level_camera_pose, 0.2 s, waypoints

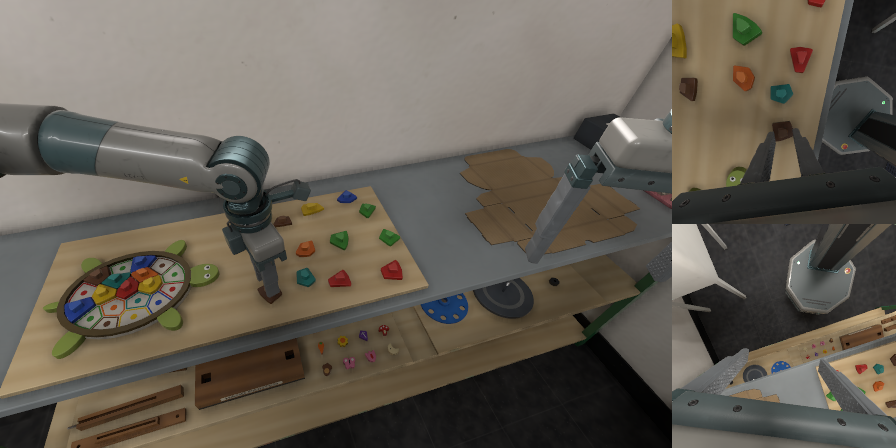R 314 305 246, 0 100 0, -98 0 20, 128. L -131 514 359, 0 100 0, 55 0 -83, 32. Base. Camera 568, 0 71 71, 100 0 0
R579576312500600500402500520128 L467628340500600500555500417032 B500500500

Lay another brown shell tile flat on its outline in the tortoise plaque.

L467628340500600500555500416032
